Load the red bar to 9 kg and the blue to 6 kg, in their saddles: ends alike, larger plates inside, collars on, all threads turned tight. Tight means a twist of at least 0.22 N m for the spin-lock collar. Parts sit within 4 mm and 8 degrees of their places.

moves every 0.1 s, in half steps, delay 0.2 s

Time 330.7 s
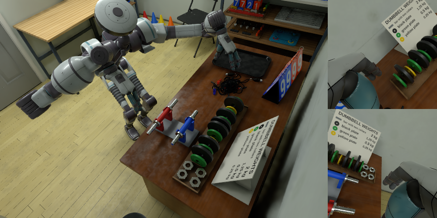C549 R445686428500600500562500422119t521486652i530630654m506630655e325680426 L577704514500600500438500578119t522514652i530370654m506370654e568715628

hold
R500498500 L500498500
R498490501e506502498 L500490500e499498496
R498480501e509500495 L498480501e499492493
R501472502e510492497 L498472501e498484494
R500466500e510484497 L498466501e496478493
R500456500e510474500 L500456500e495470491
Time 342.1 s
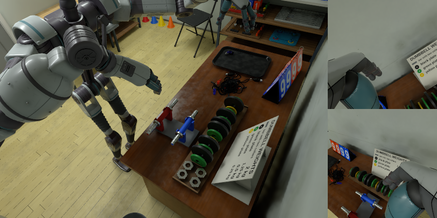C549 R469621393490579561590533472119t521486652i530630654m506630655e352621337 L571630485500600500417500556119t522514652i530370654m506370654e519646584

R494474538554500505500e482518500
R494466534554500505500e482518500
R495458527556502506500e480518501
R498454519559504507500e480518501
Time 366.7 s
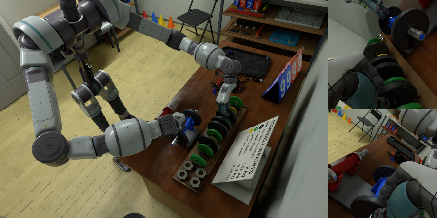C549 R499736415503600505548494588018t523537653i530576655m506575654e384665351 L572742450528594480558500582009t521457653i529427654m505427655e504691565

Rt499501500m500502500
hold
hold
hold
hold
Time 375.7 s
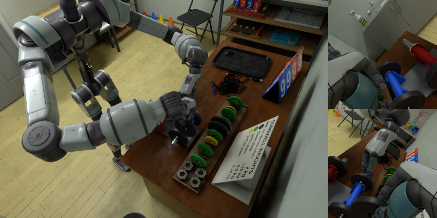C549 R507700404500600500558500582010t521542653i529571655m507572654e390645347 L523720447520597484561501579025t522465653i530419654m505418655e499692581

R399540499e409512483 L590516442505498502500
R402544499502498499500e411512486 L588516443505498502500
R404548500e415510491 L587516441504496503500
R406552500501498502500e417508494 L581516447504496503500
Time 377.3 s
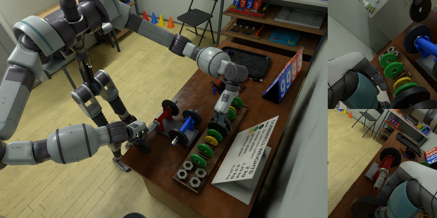C549 R448736404500600501555500583010t521542653i529571655m507572654e335652342 L561727423514598490558500581025t522465653i530419654m505418655e510686539

R497494513500502500500 L493504504
R497498526 L484514508
R503496543499504498500 L478524513
R514494556501506497500 L475532517500498500500
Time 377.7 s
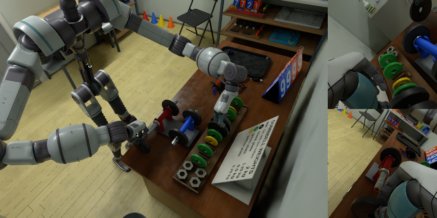C549 R448736406499600501556500583010t521542653i529571655m507572654e335652342 L559728423514598490558500581025t522465653i530419654m505418655e510686539

R522494558 L482540513
R527492551 L495538507
R527492536500502500500e538510501 L500536500
R519492524e530504501 L500536500
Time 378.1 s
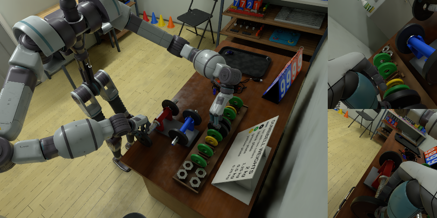C549 R451736416500600501558499581010t521542653i529571655m507572654e340655342 L555735426515598490557500582025t522465653i530419654m505418655e507690543

R512492519e519504502 L498528501t500501500
R511490517501500497500t506537484m500487493e514504502 L498520501i500501500m500502500
R510492515504500496500e505504502 L498510501i500504500m500505500
R508494512508500494500e498506501 Lm500505500
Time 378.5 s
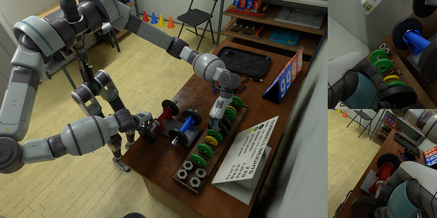C549 R455736421500600501559499581010t521542653i529571655m507572654e346657342 L556741425514598490557500582026t521465653i530419654m505418655e506692543

R512492516508500494500e503506501 Li500504500m500505500
R516492523506500495500e515510504 Li500504500m500505500
R522492531e529512506 Li500504500m500505500
R524494535500500500500e538512506 Li500504500m500506500
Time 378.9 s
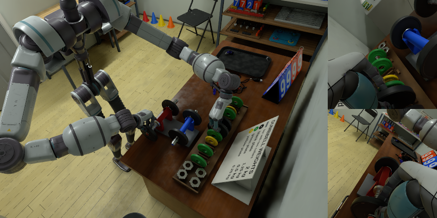C549 R458736425504600506559493581009t522542653i529572655m507572654e347659343 L555743426514598490557499582021t522466653i530424654m505424655e506693543

R526492539498500501500e546512506 Li500504500m500506500
R527492536e544510507 Li500504500m500506500
R523492533498500501500 Li500505500m500505500
R518492527496500502500 Li500505500m500500499
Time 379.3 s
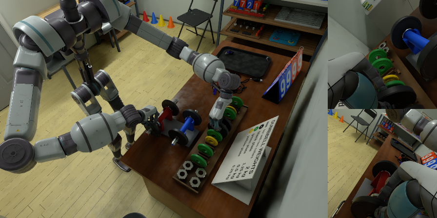C549 R463736432504600506559493581009t522542653i529572655m507572654e354662344 L556742426515598490557500582016t522466653i530429655m505431655e506693543

R512494521496500502500 Li500505500
R509500513496500502500t504529489i500481492m500490495 Lt500491498i500504498m501505498
R505500506496500502500t501510497i500493498m500497499 Lt502476493i499512494m501511496
Rt500499500i499500500m500501500 Lt504463487i499521489m501514494
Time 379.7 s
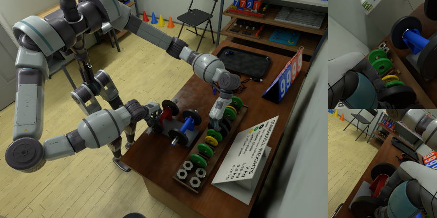C549 R466736437502600504559496581009t522542653i529572655m507572654e362664345 L555742426514598490557500582014t521467653i530433655m505432654e506693543

Ri499501500 Lt505461485i499523489m501515493
R500500500i500501500m500501500 Lt505461485
Rt500500499i500501500m500501500
Rt500498500i500503500m500503500 Lm502516492
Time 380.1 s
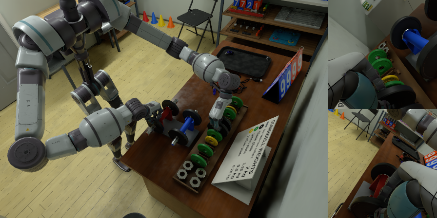C549 R467736437501600503559497581014t522539653i529573655m507573654e364664346 L555742426515598490557500582009t522463653i529433654m505434655e505693543

Rt500495500i500508500m500508500 Lt504462485
Rt500494500
Rt500497500
Rm499502500
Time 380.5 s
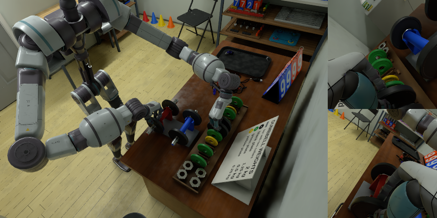C549 R467737438501600503559497581025t522535653i529580655m507580654e364664346 L555742426515598490557500582009t522463653i530433654m506433655e505693543

hold
hold
hold
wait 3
L500488500
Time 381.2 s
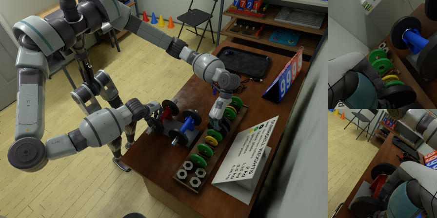C549 R467737437501600503559497581027t522534653i530582655m506582654e364664346 L555742426515598490557500582009t522463653i530433654m506433655e505693543

L500474500
L502454499
L502430499
L497404504
L493394508500500500500
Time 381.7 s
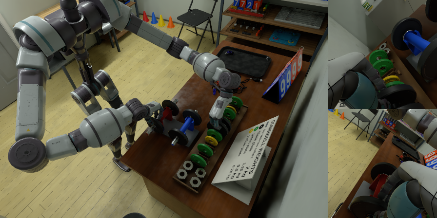C549 R467737437501600503559497581027t522534653i530582655m506582654e364664346 L556739426514599490557500582009t522463653i530433654m506433656e506692543

L489388514
L484394526
L472404547m501517490
R498498501 L461420566
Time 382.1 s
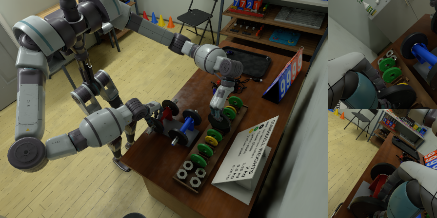C549 R467736437501600503559497581027t522534653i530582655m506582654e364664346 L555720427515598490557500582009t523463653i530433654m506434656e510687545

R497488504 L451448582e495492589
R497474504t500499500i500502499m500501500 L445472592e487496600
R498456501t500497500i500504499m500503500 L444496595e477502607
R504444500i500503500 L444514595m495518490e468504607
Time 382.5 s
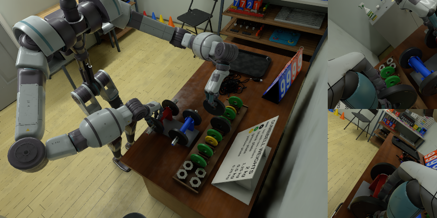C549 R467735437501600503559497581027t522534653i530582655m506582654e364663345 L546704441515598490557500582009t523464653i530434654m512434655e510683564

R524436499 L445528592501500502500e464504607
R550434498 L446532589e458498605
R579452497 L448542588t503462484m500516491e457494604
R598468494 L451544587e456486600
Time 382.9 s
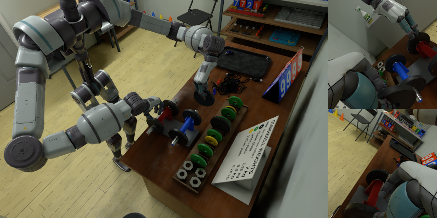C549 R469725437502600503559497581033t522531653i530585655m506585654e365659344 L537707458515598489557500582009t523463653i530433654m507435655e505684581

R605490495 L452552584501498502500m502514492e454482596
R608494493498498501500 L452550579t502461484m504512493e453476595
R608502493 L452550579e455468589
R608506493 L451554578e456464582
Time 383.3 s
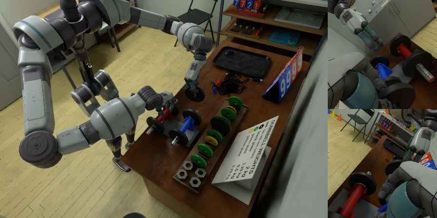C549 R488718436501600503559497581033t522531653i530585655m506585654e381658347 L526718476515598490557500582008t525464653i530433654m503436654e495682602

R608508493 L457550570e460462573
R608510493 L463546561t500462484m503513492e467462559
R606516494497500499500 L473534545e479470539
R608512493 L485516528e489478523
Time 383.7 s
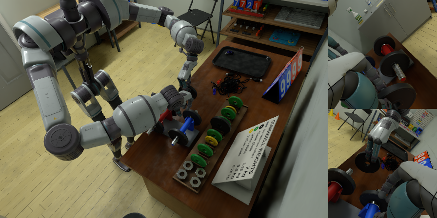C549 R510718435500600503558498582033t522531653i530585655m506585654e400658355 L517730491515598490556500583009t525463653i530433654m504436654e485676620

R608514493 L491504513e495490509
R608516493496500497500 Le499496503
R608514493
R604518493497500499500
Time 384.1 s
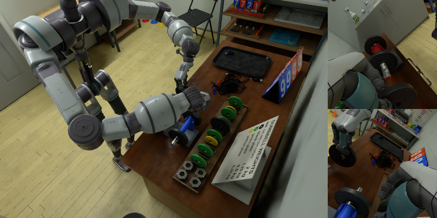C549 R533721434499600502558499582033t522531653i530585655m506585654e417660366 L513737498514598490556500583009t525463653i530433654m506435654e482672626

R598516494 Lt499462484m501514492
R587512495e569488577
R563510496
R539504494 L497492499
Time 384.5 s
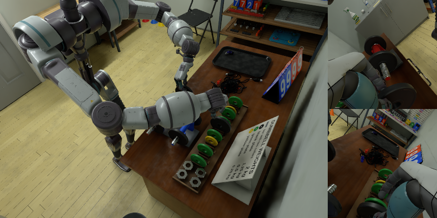C549 R557725433499600502557499582033t522531653i530585655m506585654e438659386 L513737498514598490556500583009t524463653i530433654m507435654e482672626

R516504497
hold
hold
hold
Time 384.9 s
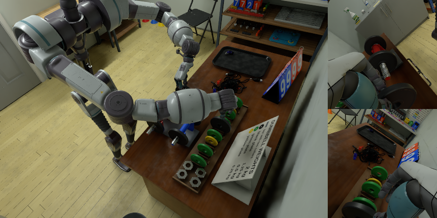C549 R565726433499600501557500582033t522531653i530585655m506585654e443658392 L513737498514598490556500583009t524463653i530433654m507435654e482672626

Lt498462484
hold
R496502502 L495492498502502499500
R489506505 L487494491502506499500
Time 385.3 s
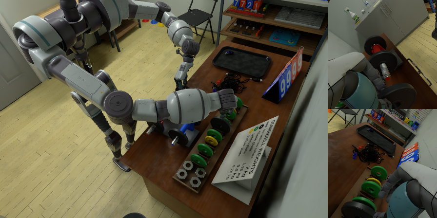C549 R565726432500600501557500582033t522531653i530585655m506585654e443658392 L513737498514598490556500583009t524463653i530433654m507435654e482672626

R482516509 L478496482500510500500
R477528512497500499500 L469498473500516500500
R481536512 L464496464500516500500
R490536507 L465492457500514500500
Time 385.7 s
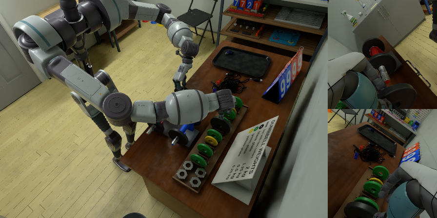C549 R562729434500600500557500582033t522531653i530585655m506585654e440661390 L509738495514598489562500578009t524463653i530433654m507435654e482676623

R498534501 L469492460
R500532500 L475492468
R498530501 L481492476
R498524501 L487490482
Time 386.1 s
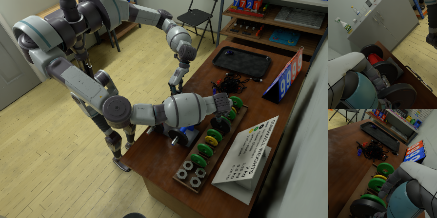C549 R561736435500600499557500582033t522531653i530585655m506585654e440664391 L503738487513598488567500574009t524463653i530433654m507435654e483681617

R498514501t500504500i500496500m500497500 L485492483498502501500t497462484
Rt500505500i500494500m500495500 L483494484496502504500
Rt500505500i500494500 L485492483
Rt500504500i500494500m500495500 L488492484500500500500
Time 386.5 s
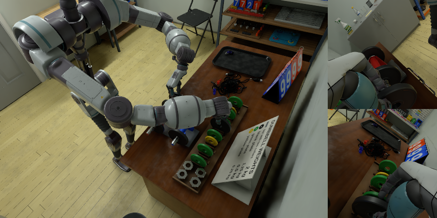C549 R561740435500600500557500582030t522533653i530583655m506583654e440667393 L500738483512598487567502574009t524463653i530433654m507435654e484685614

Rt500504500i500494500m500495500 L489500487t498480494i499512495m500508496
Ri500494500m500495500 Lt501500500i500501500m500501500
Rt500504500i500494500m500495500 Lt500501500i500499500m500499500
Rt500504500i500499499m500495500 L500498500
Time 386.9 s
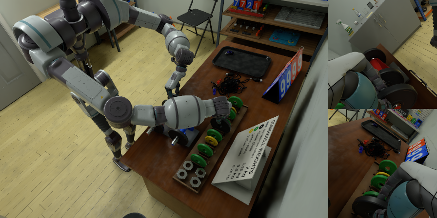C549 R560740435500600499557500582017t522538653i529575655m506577654e440667393 L498738480511598486567503574010t523464653i530433654m507435654e484687611

Rt500499500m500495500 Li500499500m500499500
Rt500506498i500493498m500498499 Lt499500500i500499500m500499500
Rt502521493i500483495m501494497 Lt499503500i500495500m500495500
Rt504535486i499476491m501490495 Lt498505499i500487499m500488500
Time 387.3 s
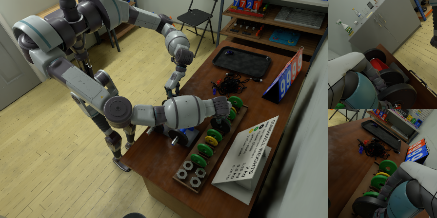C549 R560740435500600500557500582013t522539653i530573654m505572655e440667393 L498738480511598486567502574014t524466654i530431655m507433655e484687611

Rt504538483i499474488m501489494 Lt498505500m499487500
Rm500488494 Lt499501500i500492500m499489500
R501498497t505537484i500473488 Lt499498500m499491500
Lt499496500m498492501
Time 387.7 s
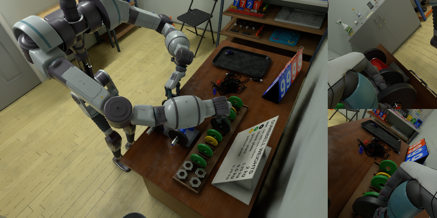C549 R560740435500600500557500582009t521542652i530571655m506572654e440667393 L498738480511598486567502574029t522471653i530419654m507424654e484687611

Lt499496500m498492501
Lt500497500
Lm499493502
Lm499493502
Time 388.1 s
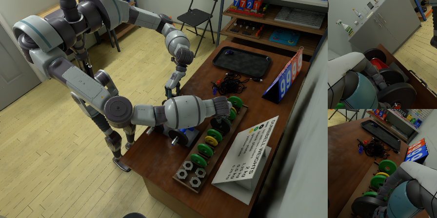C549 R561740435500600500558500582009t523541653i533571655m505572654e440667393 L498738480511598486567503574028t521467653i530418654m505420653e484687612

hold
Lm500493502
L498494496
L498482496m500493503
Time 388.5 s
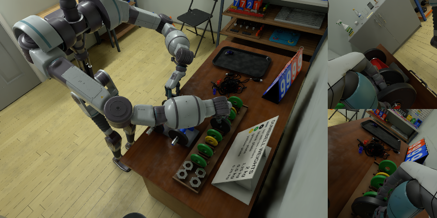C549 R561740435500600500558500582009t523541653i534571655m505572654e440667393 L498738480511598486567503574027t521466653i530418654m505419654e484687612

L498466496t500504500i500496500m500489502
L499448498t500507500i500493500m500486501
L511434499500494500500t500510500i500490500m500487499
L530422498501486502500t500511500i500489500m500494498
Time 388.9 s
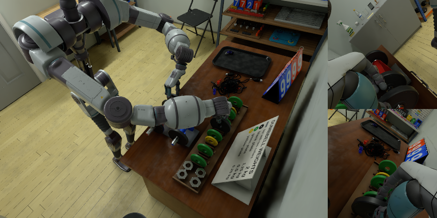C549 R560740435500600500558500582009t523541653i534571655m505572654e439667392 L498731480511598486567503574038t521470653i530414654m505408656e486685612

R500492500 L551426499501476506500t500511500i500489500m500496499
R500480500e501484488 L563442500499468507500t500512500i500489500m501495500
R500460500i495473487e500474482 L569460499500464509500t500512500i500489500m501492500
R497434499e498466479 L569470499499462507500t500512500i500489500m500490500
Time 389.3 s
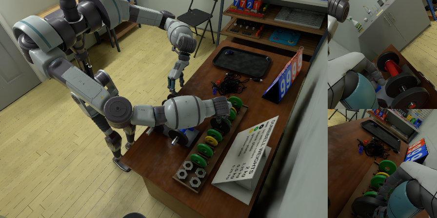C549 R560740435500600500558500582010t523541653i534571655m505572654e439667392 L505718480510599488558504582059t521481653i530402654m505400655e489681612

R488412493e488460466 L569476499499462507500t500511500i500489500m500489500
R467398483e473458446 L568488502499462507500t500511500i500489500m500489500
R448402472e457462430 L571494499499462507500t500511500i500489500m500489500
R436404460e443462421 L572496498501462506500
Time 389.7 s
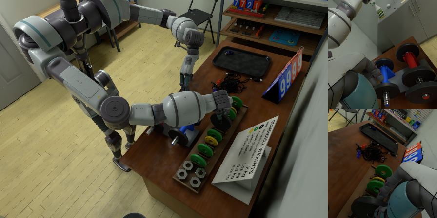C549 R559728434500600499557500582010t522541653i532571655m505572654e438661387 L520712480507599490533507594087t521496653i530388655m506388655e490678612

R423416453e433464419 L572502498501462506500
R414426453e425470421 L572508500501462506500
R409434451e419472426 L572510500499462507500
R406442450e414476431 L572512500499462507500
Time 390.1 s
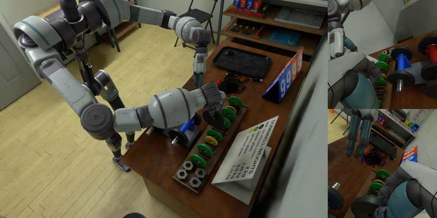C549 R543709424501600499558500582010t522541653i532571655m505572654e423653368 L538712480503600492503508600106t521505653i530379655m506379655e492679610

R402452450e410480435 L572516500501462506500
R399464449e404484440 L570522501501462506500
R395472449e399488445 L571522499500462504500
R393482450e396492451 L569526499500462504500
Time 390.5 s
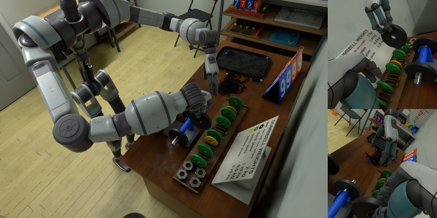C549 R526702415501600499557500582010t522541653i532571655m505572654e409650357 L551714480499600492478508597106t521505653i530379655m506379655e493681607

R391498456501502502500e394498457 L567530500501462506500
R392508457e392498462 L565532501501462506500
R392518462e391500469 L565534501501462506500
R394528465e393504477 L564536499501462506500
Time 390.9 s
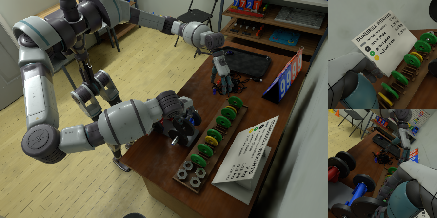C549 R504700405501600499558500581010t522541653i532571655m505572654e388648347 L565720480496600491452506588106t521505653i530379655m506379655e494685601

R396538471e395506482 L564538499500462504500
R399548476e400506487 L564544499502462504500
R401556484e405508493 L565548501503466505500
R404560491t505537484i497472487m502488495e410508498 L570550501502472504500
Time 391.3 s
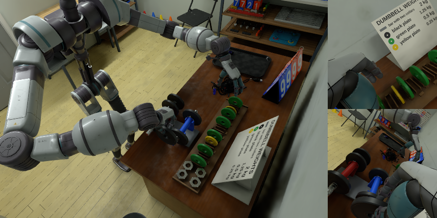C549 R480710398501600499558500581010t522541653i532571655m505572654e360650341 L581728480493599489428502569106t521505653i530379655m506379655e495690592

R409562500e416506501 L560546499501480502500
R411568510e424508504 L540536500
R417562521e432506507 L522518500
R422556532e444506508
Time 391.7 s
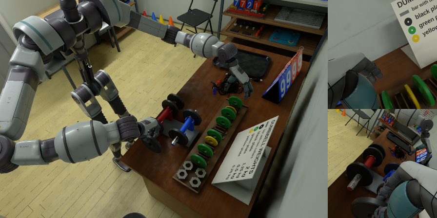C549 R461725397501600499558500581010t522541653i531570655m506572655e342652341 L593737479491599488418499558106t521505653i530379655m506379655e497693583

R437538535e459502507
R458522532e475502503
R478504520e487498502
Re496498500 L501502502
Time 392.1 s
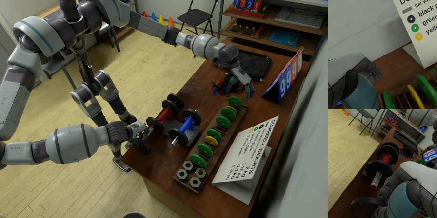C549 R448735403500600500558500581010t522541653i531570655m506572655e334653342 L594738480492599488418500558106t521505653i530379655m506379655e497694582

R499492503
hold
hold
hold
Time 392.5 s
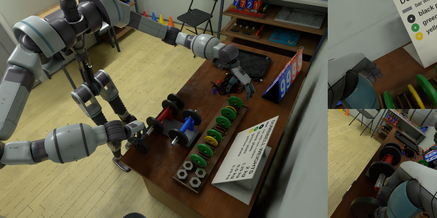C549 R447735404500600500558500581010t522541653i531570655m506572655e332653342 L594738480492599489418500558106t521505653i530379655m506379655e497694582

hold
Lt500501500i498499500m500507499
Lt501504500i496496500m500534490
Lt500507499i493494499m501559465
